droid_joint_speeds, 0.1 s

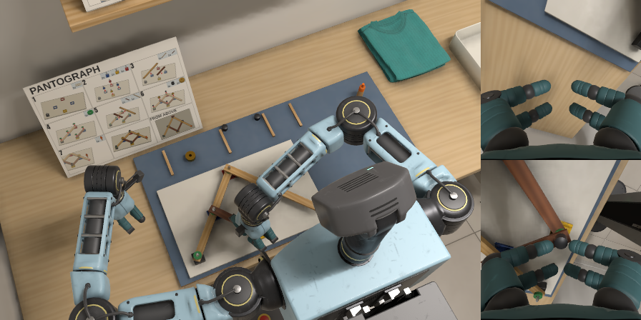R joints 87 -7 -101 102 -95 80 90, 264 121 887, -1 0 -100, -94 -34 0, 17, tips 19 -17 109, 19 17 109, -19 12 108, -19 -12 108. L joints 91 85 -91 109 -90 90 -132, 415 413 958, 0 0 -100, -91 -41 -1, 24, tips 19 20 109, 19 -20 109, -19 -20 109, -19 20 109. Torso joints 690. Base. Camera -139 309 2242, 41 -16 -90, -39 -92 -1

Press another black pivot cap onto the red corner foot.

[0.00, 0.00, 0.00, 0.00, 0.00, 0.00, 0.00, 0.81, 0.000, 0.000, 0.000, 0.000, 0.000, 0.000, 0.000, 0.000, 0.000, 0.000, -0.010, 0.006, 0.00, 0.00, 0.00, 0.00, 0.00, 0.00, 0.00, 0.78, 0.000, 0.000, 0.000, 0.000, 0.000, 0.000, 0.000, 0.000, 0.000, 0.000, 0.000, 0.000, 0.000, 0.000, 0.000, 0.00]
